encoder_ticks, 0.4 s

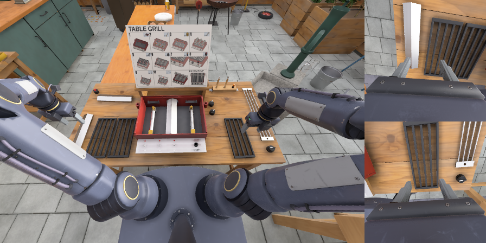R joints 32 2 15 121 -24 54 -5, 323 -334 964, 0 0 -100, 3 -100 0, 68. L joints 18 21 -29 86 -4 61 -40, 383 528 964, 1 -1 -100, 4 -100 1, 71. Torso joints 505. Base. Camera 41 -1 1504, 53 -1 -85, -2 -100 0
2408,2068,2217,3425,1771,2657,1993,68,2254,2292,1721,3024,2001,2744,1594,71,505,0,0,2048

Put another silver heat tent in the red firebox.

2408,2067,2217,3425,1771,2658,1993,68,2320,2341,1696,2926,2054,2780,1500,71,505,0,0,2048
